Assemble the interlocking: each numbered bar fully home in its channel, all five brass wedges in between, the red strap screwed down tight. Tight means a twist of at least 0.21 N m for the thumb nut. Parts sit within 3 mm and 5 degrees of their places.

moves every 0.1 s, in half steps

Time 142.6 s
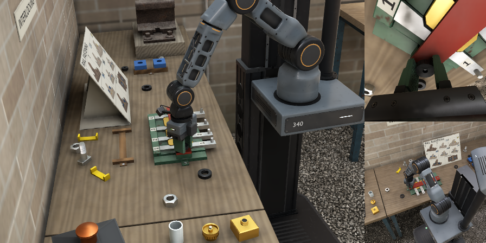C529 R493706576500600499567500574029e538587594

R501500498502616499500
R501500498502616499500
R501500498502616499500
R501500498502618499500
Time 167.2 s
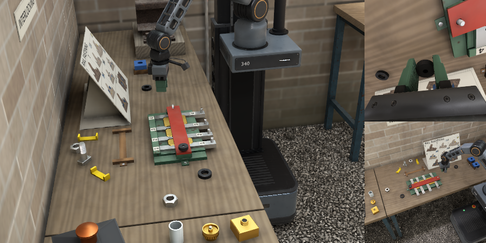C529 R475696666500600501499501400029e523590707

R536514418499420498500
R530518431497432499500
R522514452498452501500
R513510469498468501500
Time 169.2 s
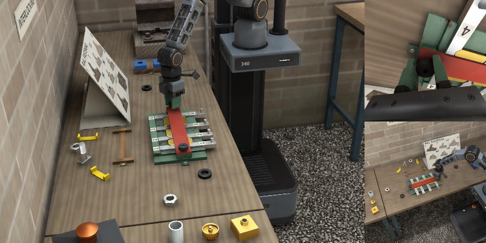C529 R485705651501600500555500417029e525597697

hold
R500502500500532500500
R500504500500566500500
R499502498500596500500
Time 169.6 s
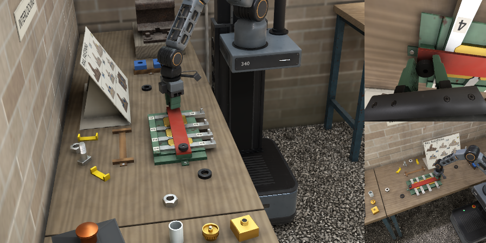C529 R485705651501600500536499407029e525597697

R499502498500614500500
R499502498500620500500
R500502500502622499500
R500502500502624499500
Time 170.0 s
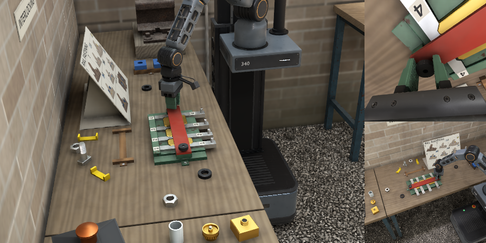C529 R485705650501600499455500411029e525597697

R500502500502624499500
R500502500502624499500
R500502500502622499500
R501502502502622499500
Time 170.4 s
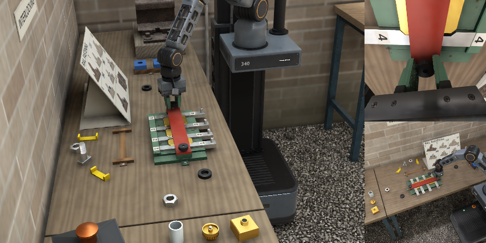C529 R484705650500600499405500467029e525597697

R501502502502622499500
R501502502502622499500
R501502502501624497500
R503502501501622497500
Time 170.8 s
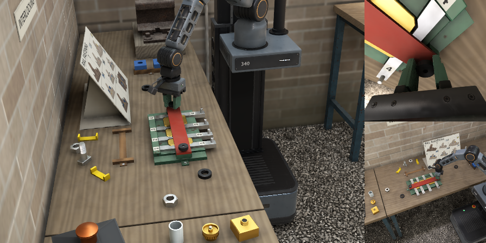C529 R484705650500600499421500561029e525598697

R503502501501622497500
R503502501501622497500
R503502501501624497500
R503502501501622497500
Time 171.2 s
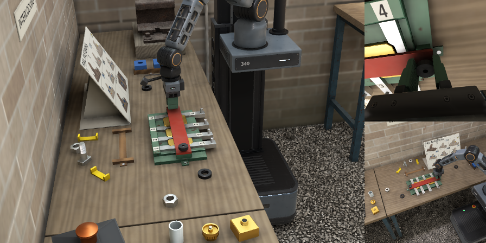C529 R484705651500600500485500599029e525598697

R503502501501622497500
R503502501501622497500
R502502499499622498500
R504502498500622500500
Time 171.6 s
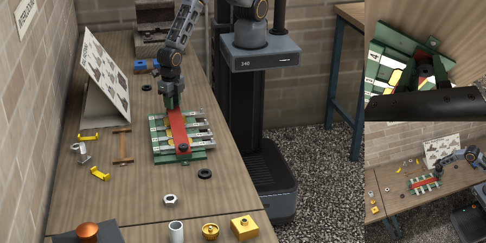C529 R484705651500600500574500567029e525598697

R504502498502624499500
R504502498499622498500
R502500499500618500500
R501500497502600499500
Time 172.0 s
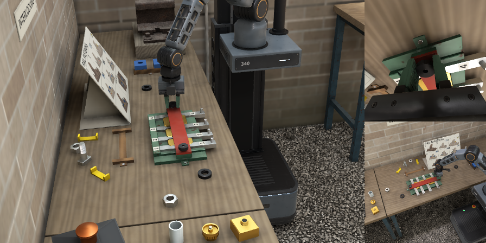C529 R484706651500600500599500485029e525597697

R501500497500576500500
R501500497500544500500
hold
hold
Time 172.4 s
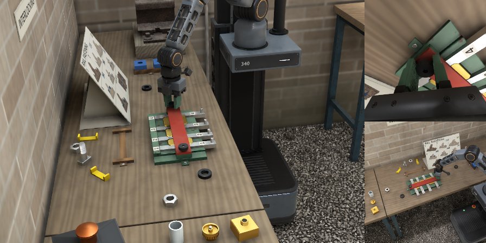C529 R485706651500600500587499451029e525597697

hold
R499500498500500500512
hold
hold
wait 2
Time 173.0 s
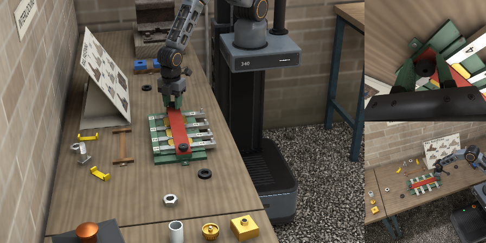C529 R484706651500600500587499451038e525597697

hold
R500500500500482500500
R502500499500454500500
R501500497499424498500
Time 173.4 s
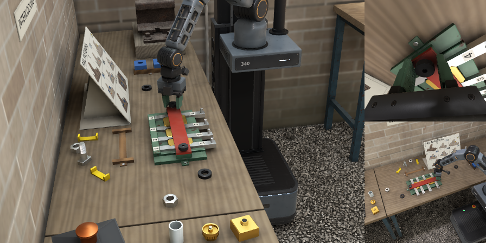C529 R485706651500600500593499464041e525598697

R499498498499402498500
R498500501500390500500
R501500502498386501500
R502500499498384501500
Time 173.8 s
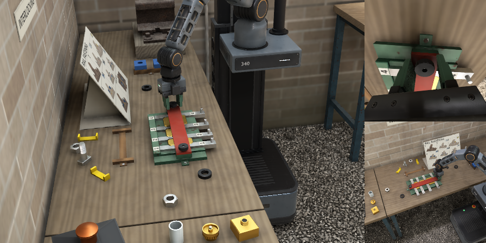C529 R485706651501600499588500547041e525598697

R500500500500384500500
R500500500500384500500
R500500500499384498500
R500500500499386498500
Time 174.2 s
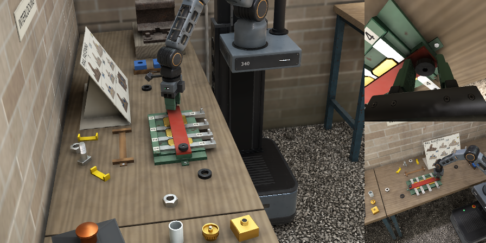C529 R485705650501600500524500597041e525598697

R500500500500384500500
R500500500498384501500
R500500500498386501500
R500500500500384500500
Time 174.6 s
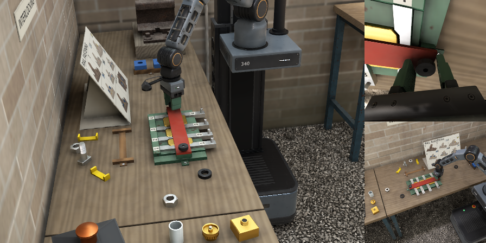C529 R485706651501600499454501589041e525598697

R500500500500384500500
R500500500500384500500
R500500500499384498500
R500500500499384498500
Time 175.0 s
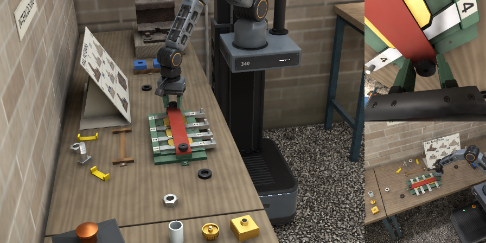C529 R485706650501600500401501515041e525598697

R500500500500384500500
R500500500498386501500
R500498500498384501500
R500500500500384500500
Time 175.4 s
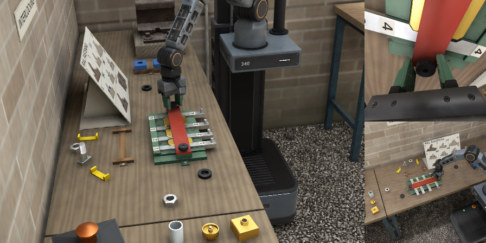C529 R485706650501600500416500446041e525598697

R500500500500384500500
R500500500499384498500
R500500500497384499500
R500500500498396501500
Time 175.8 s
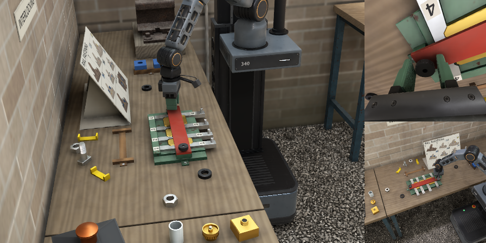C529 R485706650501600499494500400041e525598697

R500500500498414501500
R500500500500444500460
R500500500500474500500
hold
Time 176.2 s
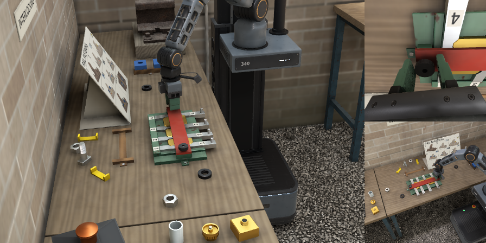C529 R485706650501600500527499404038e525598697

hold
hold
hold
R500500500500516500500
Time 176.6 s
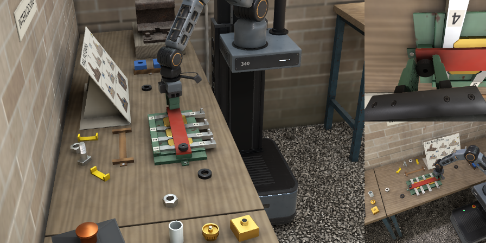C529 R484706651501600500527499404029e525598697

R500500500500544500500
R500500500500576500500
R500500500502598499500
R500500500502610499500
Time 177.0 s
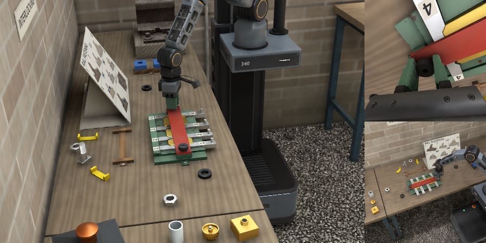C529 R484706651501600499470500405029e525598697

R500500500502614499500
R500500500502616499500
R500500500502614499500
R500500500502616499500
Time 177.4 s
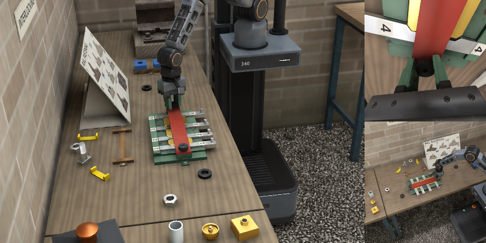C529 R484706650500600499409500458029e525598697

R500500500502616499500
R503500501502614499500
R503500501502614499500
R503500501501614497500
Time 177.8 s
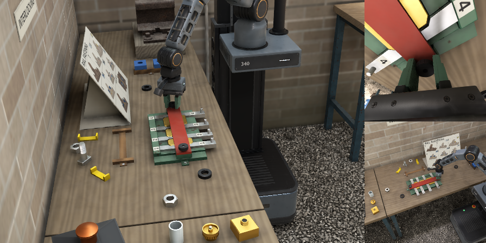C529 R484706650500600499408500539029e525597697

R503500501501616497500
R503500501501616497500
R503500501501616497500
R503500501501616497500
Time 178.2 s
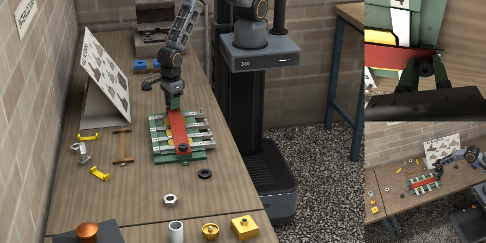C529 R484706651500600499467501594029e525598697

R503500501501616497500
R503500501501616497500
R502500499501616497500
R502500499501616497500
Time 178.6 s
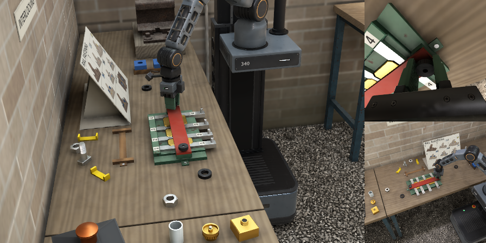C529 R484706651500600500547500588029e525598697

R502500499499614498500
R502500499500616500500
R502500499502616499500
R502500499499616498500
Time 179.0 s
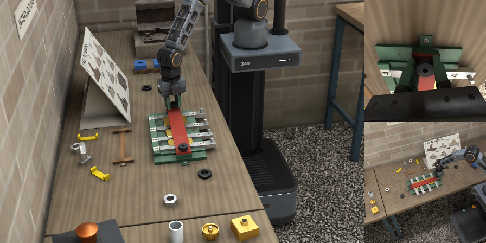C529 R484706651500600500597500524029e525598697

R502500499500616500500
R502500499502606499500
R502500499500586500500
R501500497500556500500
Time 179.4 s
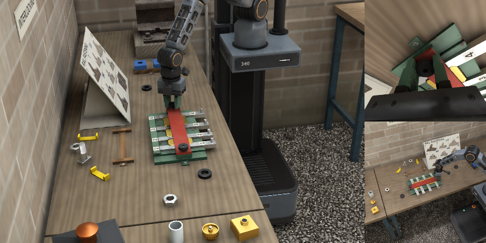C529 R484706651500600499592500462029e525598697

R501500497499526498500
hold
hold
R502500499500500500512
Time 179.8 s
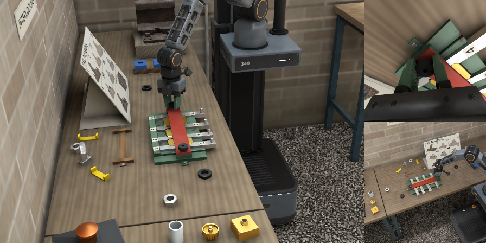C529 R484706651500600499587499451029e525598697

hold
hold
hold
hold
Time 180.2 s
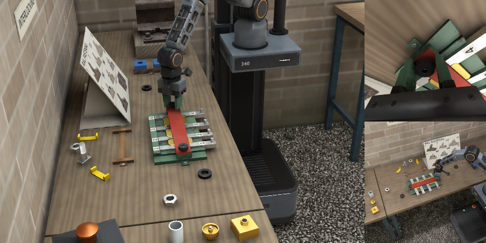C529 R485706651500600499587499451036e525598697

hold
R500500500500494500500
R500500500500470500500
R500500500500440500500
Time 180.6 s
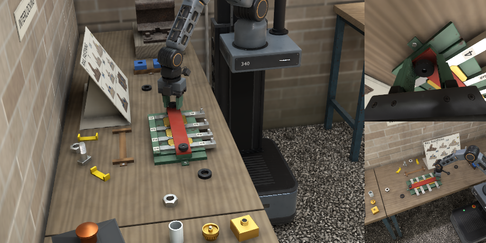C529 R485706651500600500591499458041e525598697

R498500501499410498500
R500500500499392498500
R500500500500386500500
R500500500500386500500
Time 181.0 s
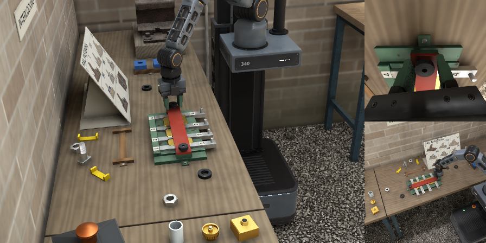C529 R485706651501600500596499529041e525598697

R500500500500386500500
R500500500497384499500
R500500500497384499500
R500498500500386500500
